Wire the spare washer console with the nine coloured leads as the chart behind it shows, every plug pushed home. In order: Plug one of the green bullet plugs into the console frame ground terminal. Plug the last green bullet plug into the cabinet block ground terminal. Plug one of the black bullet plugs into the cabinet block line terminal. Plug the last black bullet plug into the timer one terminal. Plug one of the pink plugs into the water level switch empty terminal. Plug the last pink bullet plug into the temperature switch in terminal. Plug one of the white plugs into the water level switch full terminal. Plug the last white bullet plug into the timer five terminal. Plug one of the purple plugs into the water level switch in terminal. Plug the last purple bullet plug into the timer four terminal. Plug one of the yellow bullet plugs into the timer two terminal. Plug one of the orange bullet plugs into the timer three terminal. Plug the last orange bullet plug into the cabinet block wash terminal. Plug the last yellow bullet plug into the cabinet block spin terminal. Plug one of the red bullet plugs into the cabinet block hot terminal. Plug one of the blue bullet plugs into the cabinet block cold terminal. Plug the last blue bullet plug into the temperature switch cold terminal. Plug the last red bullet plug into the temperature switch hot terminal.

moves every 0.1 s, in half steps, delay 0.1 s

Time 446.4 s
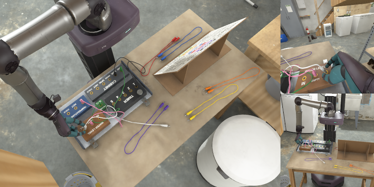C567 R419772325566574510518498402009t515530625i515564626m507542571r490541563l478539557e390650347

Rl500500501
Rm500501501r500499501
Rr500499501l501500501
Rm499501501
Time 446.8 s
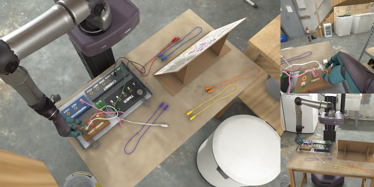C567 R419772325566574510518498402009t515530624i515564626m507542573r490541565l478539559e390650347

hold
hold
hold
hold
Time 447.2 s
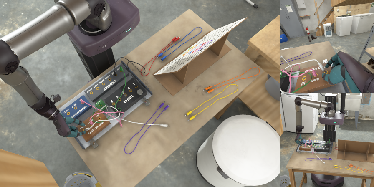C567 R419772325566574510518498402009t515530624i515564626m506543574r490540566l479539559e390650347

hold
hold
hold
hold
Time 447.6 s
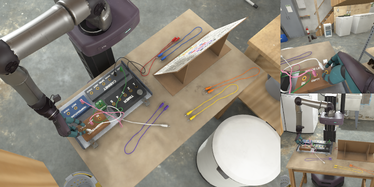C567 R419772325566574510518498402009t515530624i515564626m506543574r490540566l479539559e390650347

hold
hold
hold
hold
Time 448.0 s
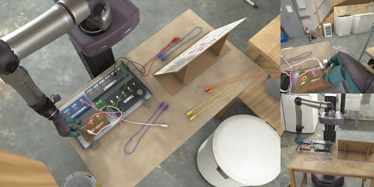C567 R419772325566574510518498402009t515530624i515564626m506543574r490540566l479539559e390650347

hold
hold
hold
hold
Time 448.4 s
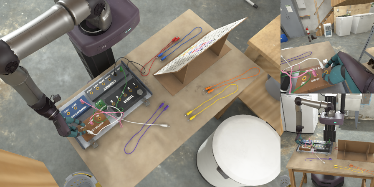C567 R419772325566574510518498402009t515530624i515564626m506543574r490540566l479539559e390650347

hold
R493484500e494488508
R486468500
R478444499
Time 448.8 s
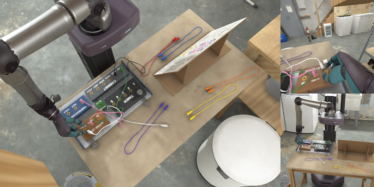C567 R419772325566574510518498402009t515530624i515564626m506543574r490540566l479539559e390650347

R480426501
R502408504499496502500
R533400509497492505500
R572406512490486510500
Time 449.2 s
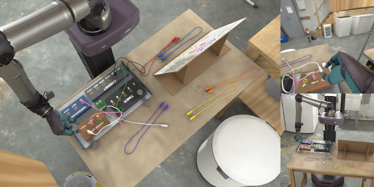C567 R416761325566575510518498402009t515530624i515564626m506543574r490540566l479539559e391639350

R601420513483482517500e558404519
R610436504475484524500
R602448494472490529500
R582460482470498532500
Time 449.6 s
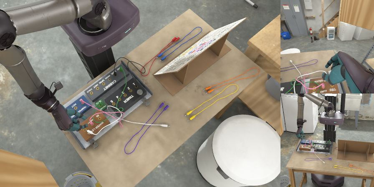C567 R430747326558581509527491404009t515530624i515564626m506543574r490540566l479539559e401623353

R560470471470504535500
R538480463471510538500
R522488459473512538500
R510494458475516539500
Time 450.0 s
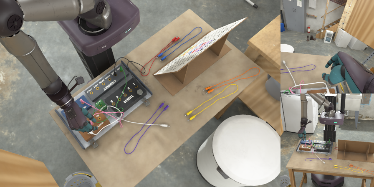C567 R440741321540591493529480406009t515530624i515564626m506543574r490540566l479539559e410614355

R500500456478520538500
R490504459481522541500
R483508461484526540500
R477510467487528540500
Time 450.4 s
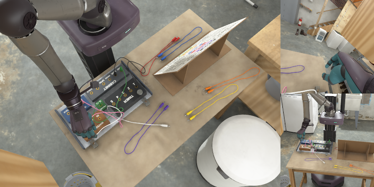C567 R440741312518596478524474406009t515530624i515564626m506543574r490540566l479539559e420612351

R472514470489530539500
R469518475492532539500
R467520481496534537500
R467522491500536534500
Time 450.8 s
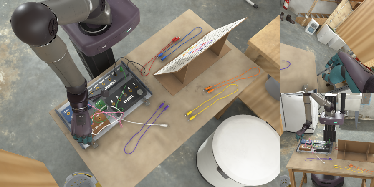C567 R435744306492595471515472405009t515530624i515564626m506543574r490540566l479539559e433614346

R468522500504538532500
R473524508506538529500
R475526514511540525500
R481528523515540523500
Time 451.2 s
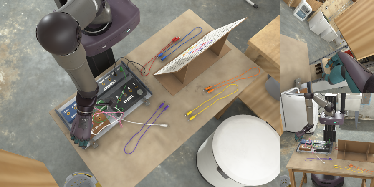C567 R429747306469592477500475403009t515530624i515564626m506543574r490540566l479539559e447618342

R486528530519542518500
R495528538521542515500
R500530542524542512500e555516502
R506528541527540507500e542512503
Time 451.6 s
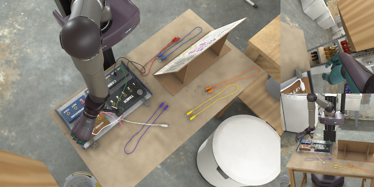C567 R426752311455589495479484404009t515530624i515564626m506543574r490540566l479539559e459622341

R509526539528538502500
R512522535521528498500
R514520532514518498500
R508512523
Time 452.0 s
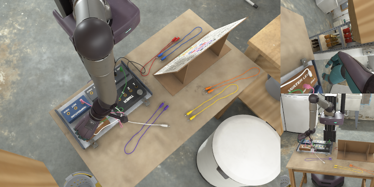C567 R427757318454587518459497409009t515530624i515564626m506543574r490540566l479539559e465623342

hold
hold
hold
hold
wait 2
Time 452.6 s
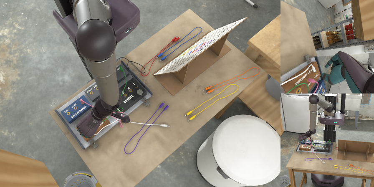C567 R428758321455587522456500410009t515530624i515564626m506543574r490540566l479539559e466624342

R497500500
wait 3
R499516502498500503500
R499532502497498505500
R500546503495498507500
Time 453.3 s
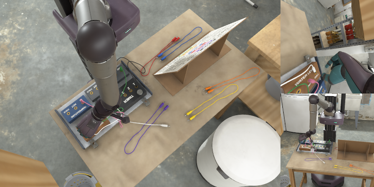C567 R428760321455586522456499410009t515530624i515564626m506543574r490540566l479539559e466625341

R500550503494498505500
R499550504
R498548503
R498542503
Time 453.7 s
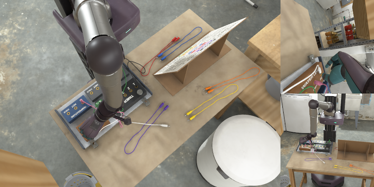C567 R428768321452586519457496410009t515530624i515564626m506543574r490540566l479539559e469635337

R499534502
R499524502
R500516500
R499510502
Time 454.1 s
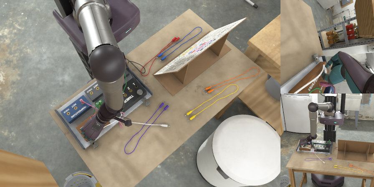C567 R428774321452586519457495410009t515530624i515564626m506543574r490540566l479539559e470641335

R499504502
hold
Rt501505500i500494500
hold
Ri501494500
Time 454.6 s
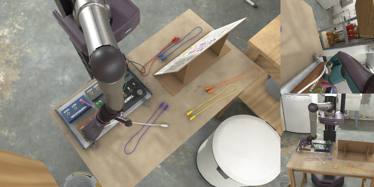C567 R428774321452586519457496410008t514530624i515563626m506543574r490540566l479539559e470642334

Rt502505500i501494500
Rt502505500i501493500
Rt502503499i501496498
Rt502507497i501493496m500500498r500500498l500500499
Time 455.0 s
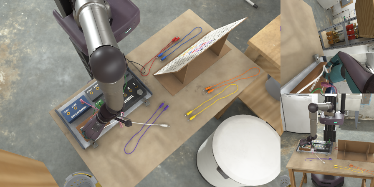C567 R428774321452586519457495410002t513534625i516557627m506543574r490540566l479539559e470642334

Rt502509497i501491496m501500497r500500497l500500497
hold
Rm500500497r500500497l501500497
Rm500500497r500500497
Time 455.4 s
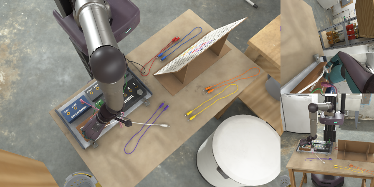C567 R428774321452586519457495410001t513534624i516556625m507544571r490540564l479540557e470642334

Rm500500497r500500497l500501498
Rm500500497r500500497l500500498
hold
Rm500500497r500501497l500501498
hold
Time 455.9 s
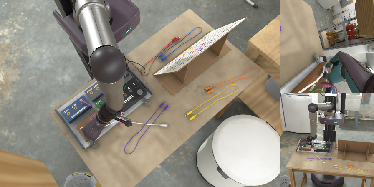C567 R428774321452586519457495410001t513534624i516556625m506544566r490541558l479540553e470642334

Rt502507498i501494498l500500499
R499500502t500502499i500498499m500500501r500499501l500499501
Rt500499500i500501500
Rt500497500i500503500
Rt500495500i499505500
Rt501494500i499509500m500499503r500500502l501499502
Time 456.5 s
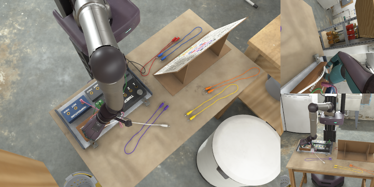C567 R428774321452586519457495410004t513532624i516557625m507544567r491540559l478540553e470642334

Rt502494500i499509500m500500505l501498503
Rt503496500i500504500m500500505r499501504l500500505
Rt503497500m500500504r499500504
Ri500499500r500501503
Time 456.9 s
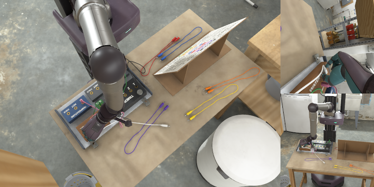C567 R428774321452586519457495410013t513527624i515566625m507544571r490540561l479538556e470642334

Rt503498501m500500502r500500502l500500502
R499500502r500500502
Rt504499501
hold
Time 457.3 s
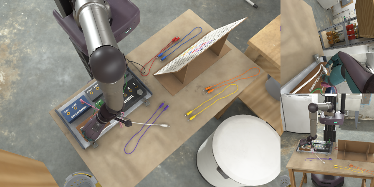C567 R428774321452586519457496410013t514526624i515565625m507543574r490540565l478539559e470642334

hold
hold
R502492501497498498500t504499501
R503484502496496495500
